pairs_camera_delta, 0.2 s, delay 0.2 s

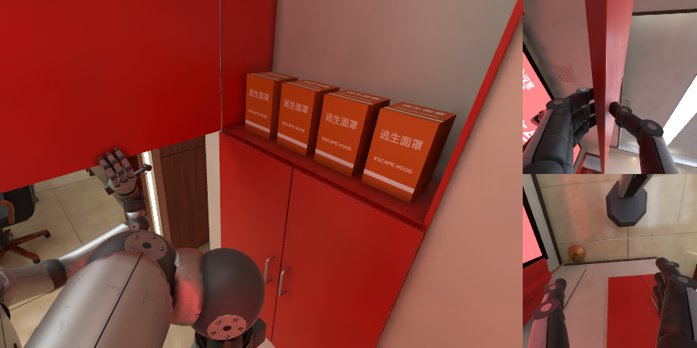R -46 310 373, -5 87 49, -68 -39 62, 126, tips 0 -75 145, 23 74 147, 0 74 147, -23 74 147. L -426 -55 780, 0 -66 -75, -73 -51 45, 7, tips 0 6 144, 23 -18 146, 0 -18 147, -23 -19 146. Camera 1879, 6 -87 -48

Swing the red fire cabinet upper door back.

R: position x=+0 y=+0 z=+0 | L: position x=-8 y=-3 z=+7 rotation rx=-0.5 ry=+1.1 rz=+0.7 grip=-7 thumb thumb_x=+0 thumb_y=-9 thumb_z=-5 index index_x=+0 index_y=+6 index_z=-2 middle middle_x=+0 middle_y=+6 middle_z=-3 ring ring_x=+0 ring_y=+3 ring_z=-2
